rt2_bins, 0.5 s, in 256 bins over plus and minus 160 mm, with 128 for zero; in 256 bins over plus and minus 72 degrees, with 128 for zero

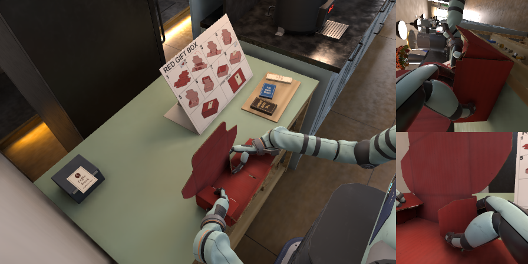R 499 -25 13, 2 86 -51, 93 17 34, 29, tips 19 22 104, 18 67 105, 4 61 105. L 461 133 51, 60 -19 -78, 2 98 -22, 44, tips 13 -22 104, 15 -82 104, 2 -76 105. Base. Camera 237 406 853, 42 -47 -78, -80 -60 -7

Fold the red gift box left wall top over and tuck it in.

0 129 127 129 128 128 128 159 128 128 128 128 128 128 128 128 128 128 125 136 134 117 127 166 128 128 128 128 128 128 128 128 128 128 128 128
